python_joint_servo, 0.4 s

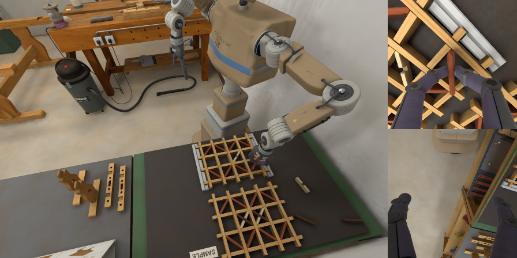R joints 131 -7 -110 89 -65 41 98, 346 -23 338, 0 0 -100, 0 100 0, 126, tips 0 -74 146, 0 74 147. L joints 68 92 -101 110 -59 -6 45, 192 513 68, -3 -7 -100, -50 86 -5, 3, tips 0 9 145, 0 -11 146. Torso joints 579. Base. Camera 626 752 881, -24 -56 -79, -90 44 -4
right.servo_j([2.291, -0.113, -1.919, 1.556, -1.136, 0.712, 1.703])
right.gripper.move(0.126)
right.move_thumb(0.000, -0.074, 0.146)
right.move_index(0.000, 0.074, 0.147)
left.servo_j([1.186, 1.613, -1.758, 1.921, -1.023, -0.098, 0.782])
left.gripper.move(0.003)
left.move_thumb(0.000, 0.009, 0.145)
left.move_index(0.000, -0.011, 0.146)
torso.move(0.579)
base.move(0.000, 0.000, 0.000)

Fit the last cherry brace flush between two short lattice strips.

right.servo_j([2.292, -0.114, -1.918, 1.556, -1.136, 0.713, 1.704])
left.servo_j([1.153, 1.617, -1.787, 1.929, -0.935, -0.143, 0.769])
left.gripper.move(0.000)
left.move_thumb(0.000, -0.018, 0.128)
left.move_index(0.000, 0.030, 0.118)
